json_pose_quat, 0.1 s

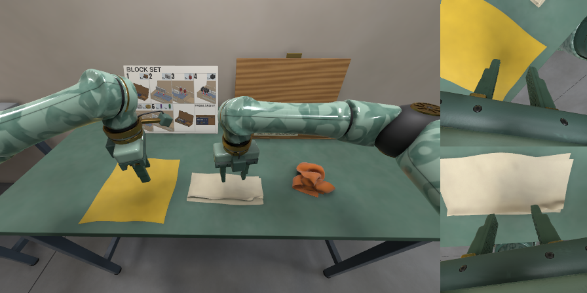R 451 -40 953, 0 0 -100, 13 -99 0, 50. L 429 198 1009, -1 1 -100, -95 -32 0, 40. Base. Head 0 43. Camera 163 0 1344, 73 0 -68, 0 -100 0
{"right": {"position": [0.451, -0.040, 0.953], "rotation": [0.000, -0.998, -0.067, 0.001], "gripper": 0.050}, "left": {"position": [0.429, 0.198, 1.009], "rotation": [0.004, -0.812, 0.583, 0.006], "gripper": 0.040}, "base": [0.000, 0.000, 0.000], "head": [-0.002, 0.750]}

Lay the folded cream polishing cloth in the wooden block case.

{"right": {"position": [0.461, -0.023, 0.943], "rotation": [0.004, -1.000, -0.002, -0.004]}, "left": {"position": [0.429, 0.199, 1.009]}, "head": [0.000, 0.750]}
